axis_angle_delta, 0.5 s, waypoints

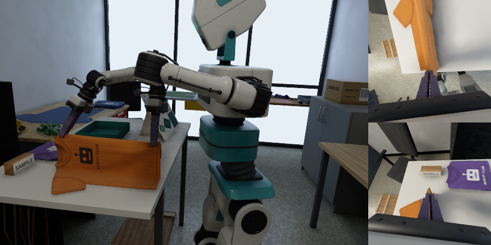R 690 -111 156, 52 10 -85, -27 -93 -27, 4. L 331 -6 149, 7 25 -97, -27 -93 -26, 3. Base. Camera 377 981 480, -16 -96 -24, -99 15 4

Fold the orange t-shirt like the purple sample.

right position: -1.6 -5.8 -5.7; rotation: -0.96 0.26 0.03 2.8; gripper: 0.0
left position: -1.7 -5.7 -5.6; rotation: -0.97 0.25 0.01 4.6; gripper: 0.0
base: 0.0 0.0 0.0
